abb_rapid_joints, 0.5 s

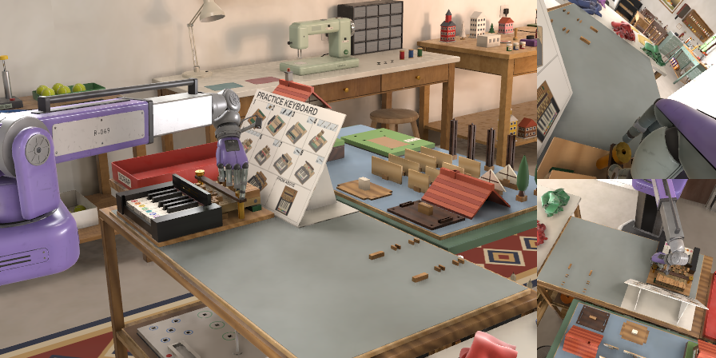R joints -32 84 211 -26 -111 133, 619 255 95, 0 0 -100, -26 -97 0, 16, tips 15 23 122, 15 72 123, 6 36 87, -9 31 78, -18 33 70. Torso joints 687. Base. Camera -86 -1384 714, 41 86 -31, 90 -44 -4
MoveAbsJ [-32.0,84.2,210.7,-26.0,-110.9,133.4], vmax, fine, tool0;
g_MoveTo 15.6;
Set_thumb [15.2,23.1,122.2];
Set_index [15.2,71.5,123.2];
Set_middle [6.4,36.1,86.7];
Set_ring [-8.9,31.3,78.3];
Set_little [-18.3,32.6,70.0];
Set_torso [686.9];
Set_base [0.0,0.0,0.0];

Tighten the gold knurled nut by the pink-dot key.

MoveAbsJ [-34.0,84.1,162.4,-34.0,-97.4,110.9], vmax, fine, tool0;
g_MoveTo 15.7;
Set_thumb [15.3,23.2,122.2];
Set_index [14.8,71.0,122.8];
Set_middle [6.5,36.3,86.6];
Set_ring [-8.9,31.2,77.9];
Set_little [-17.9,32.9,70.6];
Set_base [0.0,-0.1,0.0];
